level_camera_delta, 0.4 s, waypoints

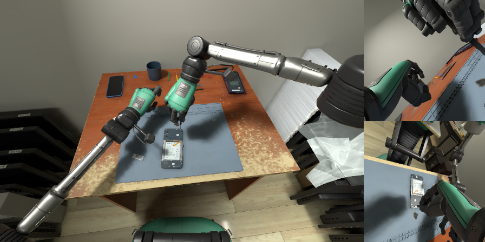R 1 409 323, -5 99 10, -51 6 -86, 0, tips 13 38 125, 21 48 122, 4 54 123, -9 33 67, -19 34 62. L -98 434 443, 26 63 73, -38 76 -52, 10, tips 17 -29 107, 18 -65 108, 6 -43 74, -10 -40 66, -21 -40 60. Base. Head 0 44. Camera 1258, 0 80 60, 100 0 0

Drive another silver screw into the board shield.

R501500502500455500501t498508497i500499500m501495498r500500500l501500500 L500500500500500500499t500500500i500501500m500500500r500500499l500500500 B500500500 E500500
